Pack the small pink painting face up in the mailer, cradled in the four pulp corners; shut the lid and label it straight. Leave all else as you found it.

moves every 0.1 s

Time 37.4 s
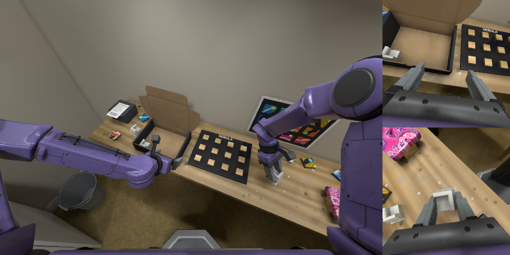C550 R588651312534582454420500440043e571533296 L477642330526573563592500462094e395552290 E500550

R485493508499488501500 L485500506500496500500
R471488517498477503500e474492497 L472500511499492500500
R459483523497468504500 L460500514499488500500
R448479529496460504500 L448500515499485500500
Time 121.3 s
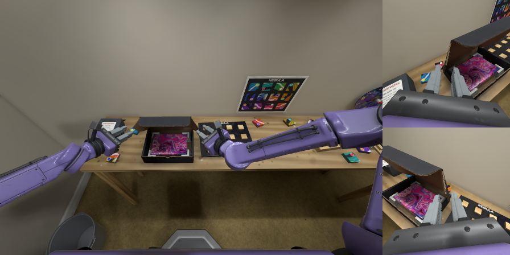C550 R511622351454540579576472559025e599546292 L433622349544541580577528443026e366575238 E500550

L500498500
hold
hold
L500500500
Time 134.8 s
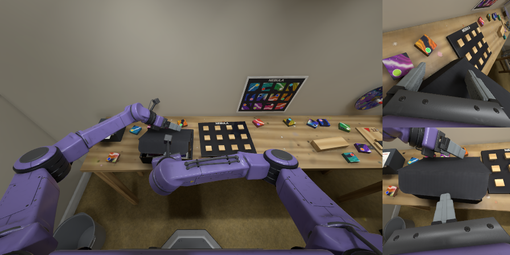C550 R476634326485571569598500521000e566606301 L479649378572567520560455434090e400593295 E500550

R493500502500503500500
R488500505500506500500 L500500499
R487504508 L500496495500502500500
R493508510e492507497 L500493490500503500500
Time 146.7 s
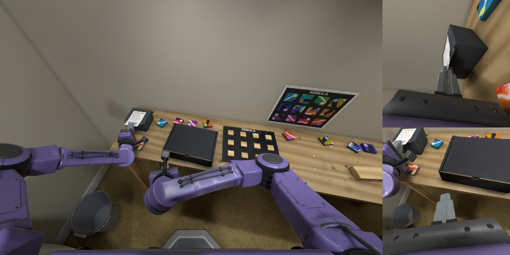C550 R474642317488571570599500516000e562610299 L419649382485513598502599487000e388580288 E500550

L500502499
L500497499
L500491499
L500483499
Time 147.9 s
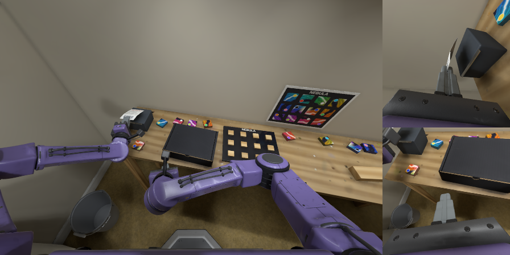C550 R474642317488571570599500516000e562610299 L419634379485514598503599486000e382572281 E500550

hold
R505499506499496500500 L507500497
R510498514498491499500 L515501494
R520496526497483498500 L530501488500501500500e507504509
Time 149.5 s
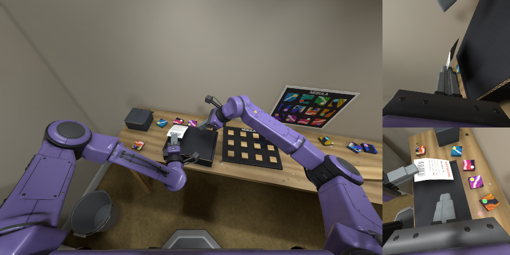C550 R510634364438577517528501596000e599600292 L483637353490514599502599486000e421579306 E500550

L546502480500501500500e543509506
R500499500500499500500 L532501486e531505503
L520501492500501500500e519504501
L510500496e509503500
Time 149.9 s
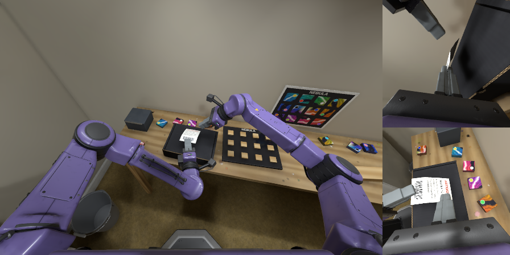C550 R511634365437576516525500597000e599600292 L496638348491514599502599486000e434582308 E500550

Le503501500
hold
hold
L500506500
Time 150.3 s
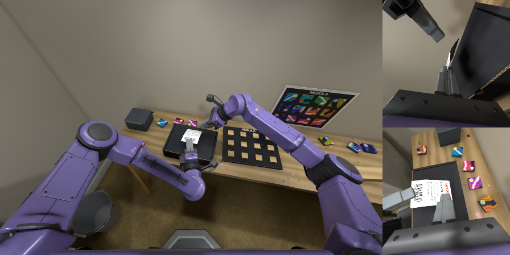C550 R511634365438576516525500597000e599600292 L497638347491514599502599486000e435582308 E500550

L500512500
L500517500
R499501500 L500518500
R496506501 L500517500
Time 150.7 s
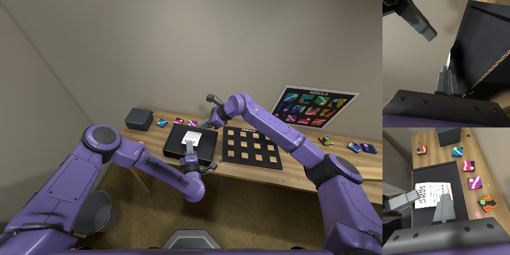C550 R511634365438576516525500597000e599600292 L497644347491514599502599486000e436586307 E500550

R491513502 L500516499
R484523504 L500514499
R480529505 L500511500
R480529504 L500507500
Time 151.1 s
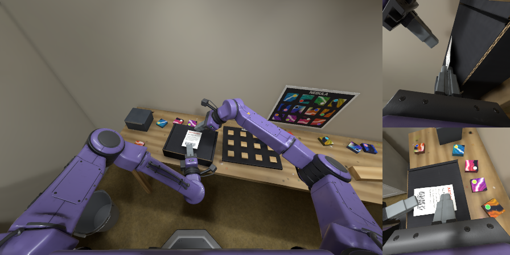C550 R505642366438576516525500597000e595603293 L498649347491514599502599486000e438589307 E500550

R484524503
R489519502
R492515502
R494512502
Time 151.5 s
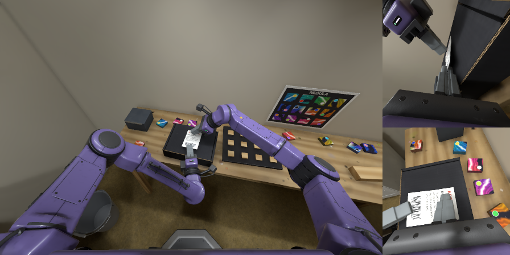C550 R501649367438576516525500597000e590606294 L498649347491514599502599486000e438590307 E500550

R494510501
R497507501
L500499500500500500514
L500497500
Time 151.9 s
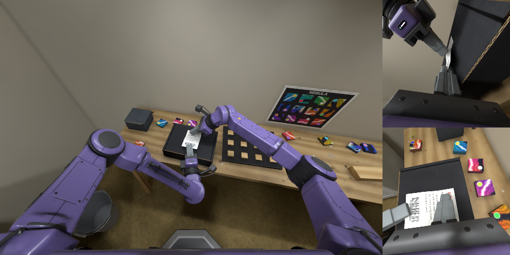C550 R500650368437576517525500597000e589606295 L497649348491514599501599487012e438590307 E500550

L500494500
hold
L500498499
L500499494
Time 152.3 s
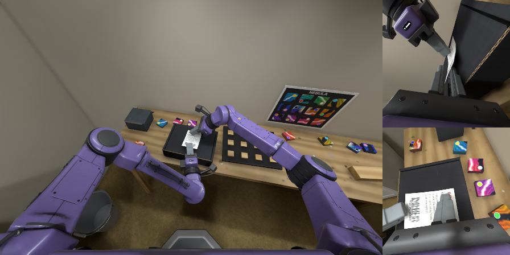C550 R500650368437576517525500597000e589606295 L497647347491514599501599486014e437588307 E500550

L501498487
L502494477
R498504500 L502489470
R498499499 L503481465
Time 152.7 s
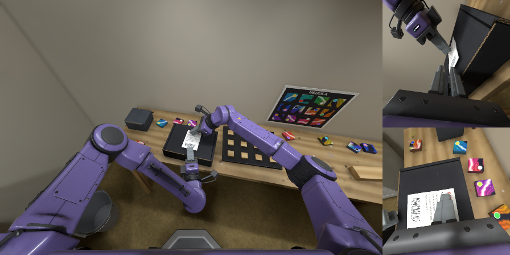C550 R500650368437576517525500597000e589606295 L498644338491514599501599486014e441585308 E500550

R497493496500500499528 L503474464e527469501
R496491488 L502472466
R495491479 L502474470
R493495471 L502480477e527468495
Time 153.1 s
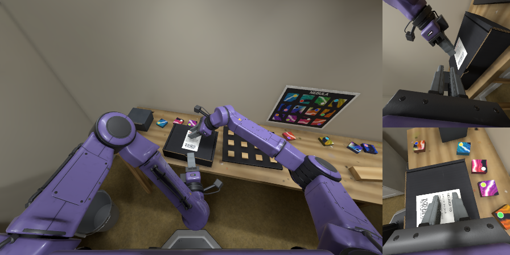C550 R499647363438577517525499597028e591606294 L499635326492514599501599486014e450574308 E500550

R492499468 L502486485e523476494
R493504474 L500493493
R495508483
R497510492
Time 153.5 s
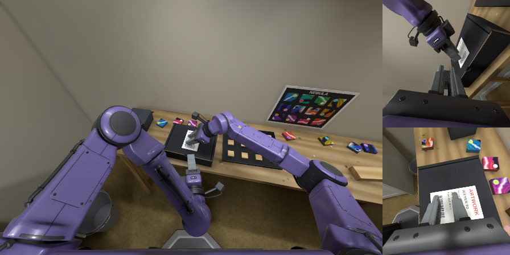C550 R497649354438577517525499597028e595607291 L499633324491514599501599486014e456567306 E500550

R498511497 L500500500501500500536
R500507499
hold
hold
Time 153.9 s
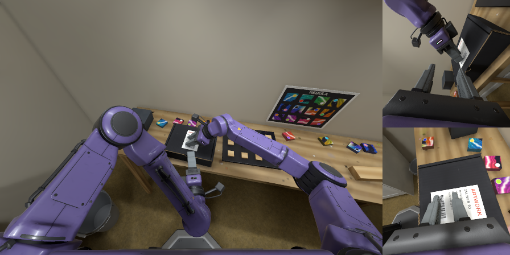C550 R496650354438576517525499597028e595608291 L500633324491513599501599487050e457567306 E500550

R501504500
R503498499e501501498
R507489498499500500532
R512478497
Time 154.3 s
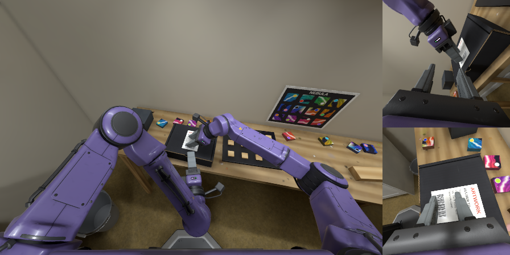C550 R497649354438576517526500597039e595608290 L500633324491513599501599487050e457567306 E500550

R518467495 L500500500
R525460493
R530455492
R531457492
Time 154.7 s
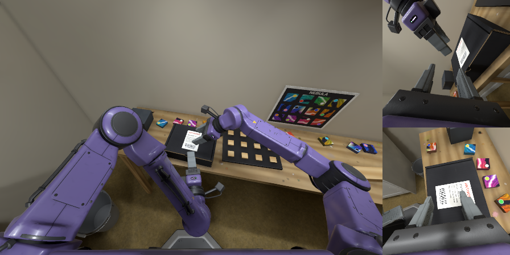C550 R507634351438576517526500597060e603602288 L499633324491513599501599487050e457567306 E500550

R528460493
R521471494e515489492
R514480496
R507491498
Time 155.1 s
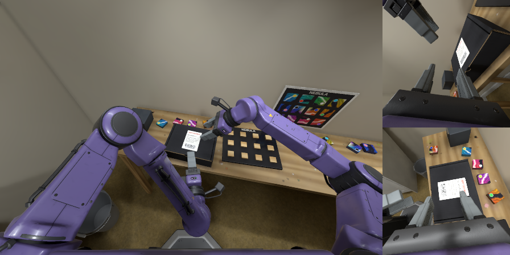C550 R514624349438576517526500597060e609597285 L499633324491513599501599487050e456567306 E500550

hold
hold
hold
hold
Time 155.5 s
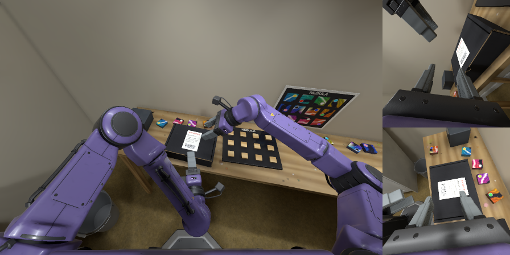C550 R514624349438576516525500597060e610597285 L499633324491513599501599487050e456567306 E500550

hold
hold
hold
hold
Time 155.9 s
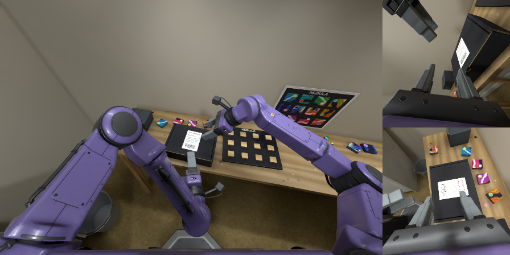C550 R514624349438576516525500597060e610597285 L499633324491513599501599487050e456567306 E500550

done
